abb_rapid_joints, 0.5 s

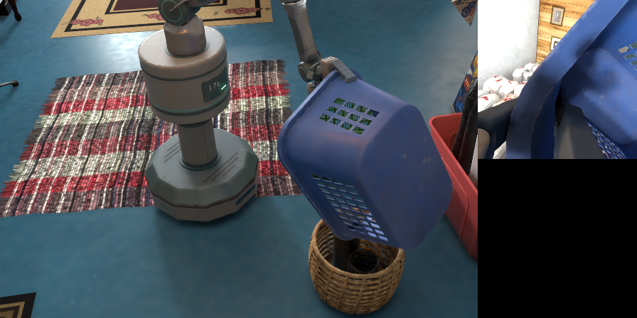R joints -12 58 106 -142 93 80, 739 -2 843, 86 -44 26, 23 -12 -96, 5. Torso joints 25. Camera 1317 -1184 1694, -51 56 -66, 78 62 -8
MoveAbsJ [-12.3,58.4,106.0,-141.9,93.4,80.0], vmax, fine, tool0;
g_MoveTo 5.1;
Set_torso [25.0];

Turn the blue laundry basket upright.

MoveAbsJ [-10.4,50.4,105.0,-144.0,89.7,75.4], vmax, fine, tool0;
g_MoveTo 0.0;
